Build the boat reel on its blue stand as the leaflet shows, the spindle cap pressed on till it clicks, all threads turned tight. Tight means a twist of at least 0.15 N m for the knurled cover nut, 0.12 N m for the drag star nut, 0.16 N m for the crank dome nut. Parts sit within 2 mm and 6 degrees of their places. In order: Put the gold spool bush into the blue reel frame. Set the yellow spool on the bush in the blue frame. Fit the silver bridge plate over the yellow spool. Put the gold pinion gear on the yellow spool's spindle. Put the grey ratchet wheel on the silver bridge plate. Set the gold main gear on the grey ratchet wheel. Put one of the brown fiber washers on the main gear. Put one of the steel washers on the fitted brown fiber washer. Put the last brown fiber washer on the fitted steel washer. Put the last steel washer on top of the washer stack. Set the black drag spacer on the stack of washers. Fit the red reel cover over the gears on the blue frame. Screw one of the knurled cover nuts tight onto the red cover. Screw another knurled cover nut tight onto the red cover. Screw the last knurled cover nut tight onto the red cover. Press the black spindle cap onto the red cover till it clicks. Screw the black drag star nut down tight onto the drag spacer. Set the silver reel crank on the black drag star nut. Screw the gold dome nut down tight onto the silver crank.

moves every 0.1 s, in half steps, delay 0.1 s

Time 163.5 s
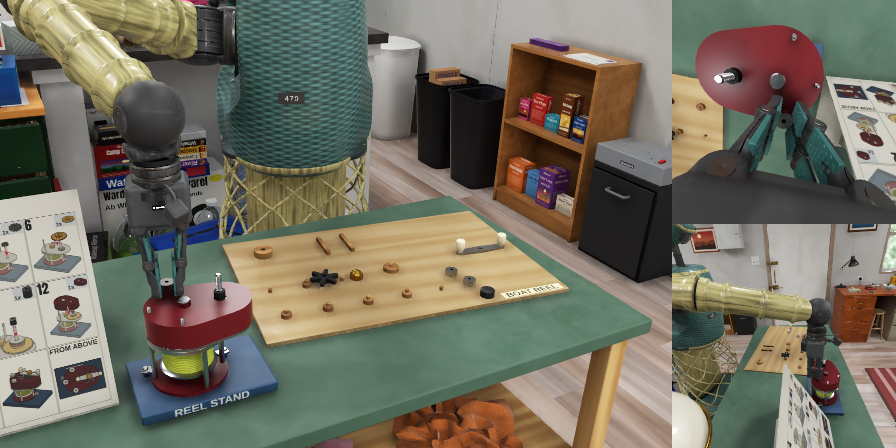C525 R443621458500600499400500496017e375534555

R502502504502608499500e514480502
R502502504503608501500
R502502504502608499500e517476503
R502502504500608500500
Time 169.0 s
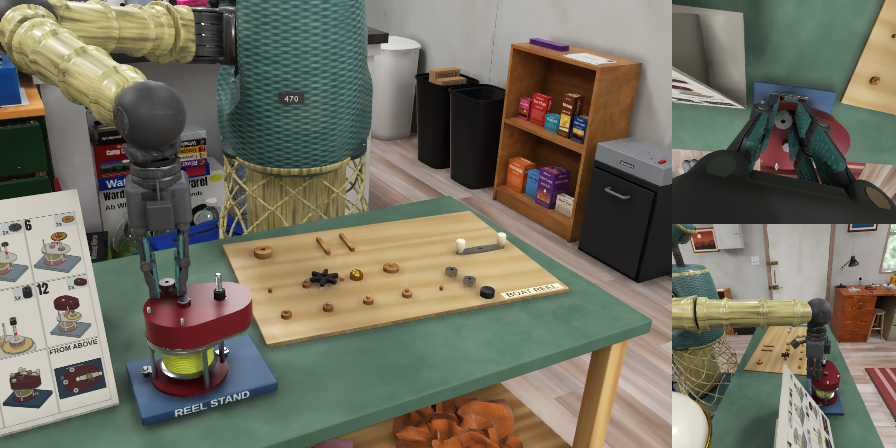C525 R443621459500600500596500527024e369551553

hold
R502500499500500500484
hold
hold
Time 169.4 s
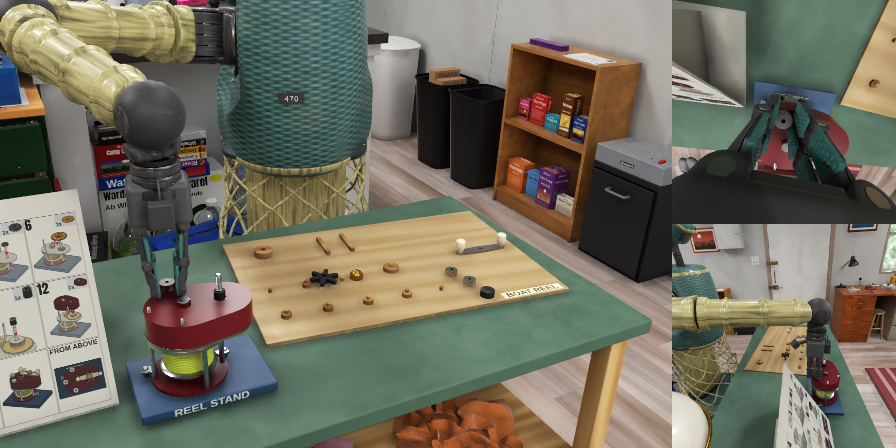C525 R442621459500600500596500528017e369551553

hold
R503500501500510500500
R503500501500550500500e518446505
R504500503500590500500e540396510
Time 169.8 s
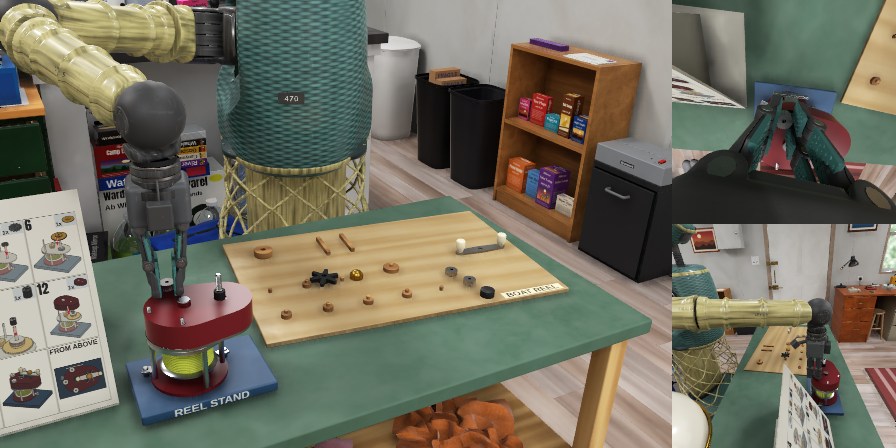C525 R442621459500600500599500512017e370546554

R501500502500608500500e548394513
R501500502501608502500
R501500502501608502500
R501500502501608502500e519474502
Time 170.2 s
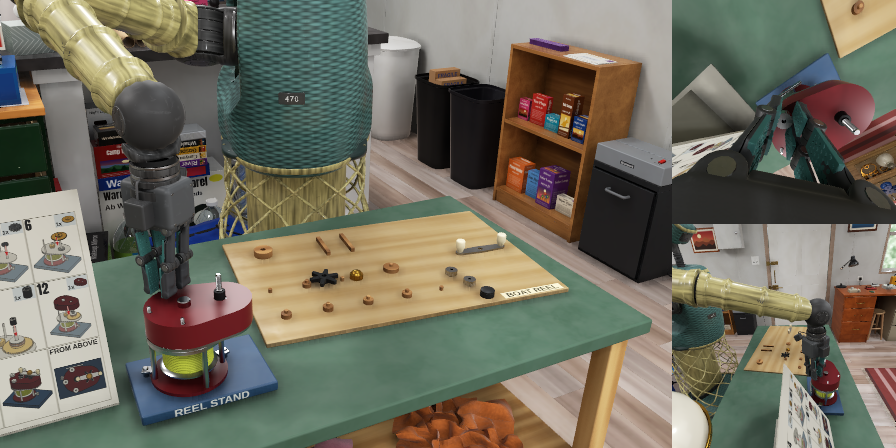C525 R443621459500600499578499438017e378530556

R501500502501608502500
R501500502501606502500
R499500503500606500500e525472501
R499500503500606500500
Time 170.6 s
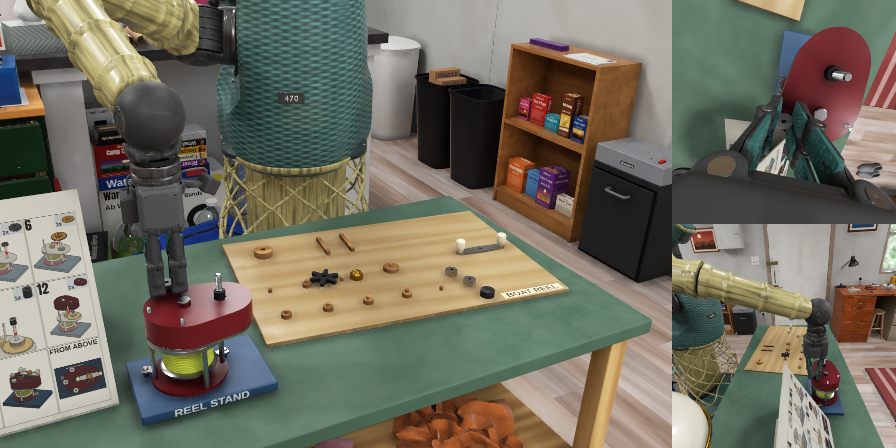C525 R443621459500600499520499402017e381526556

R499500503502608499500e526474503
R499500503503610501500
R500500504501612502500e531470505
R500502504501614502500
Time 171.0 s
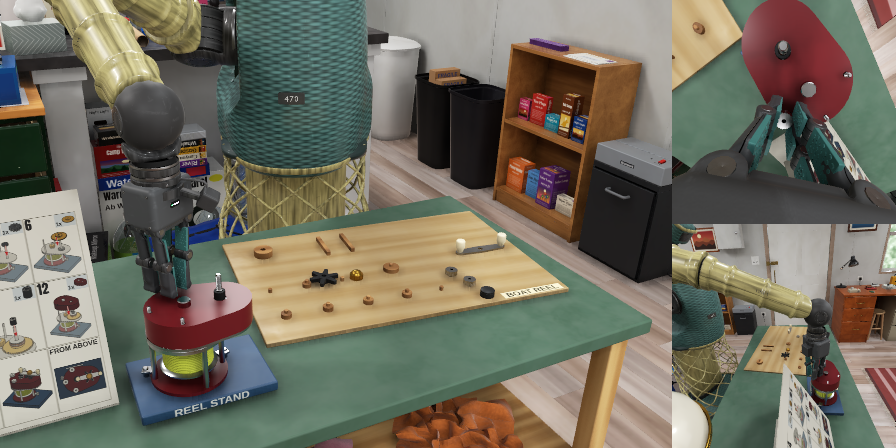C525 R443621459500600499443499418017e387520557

R500502504503612501500
R500502504503612501500e540472505
R500502504503612501500
R498502505503612501500
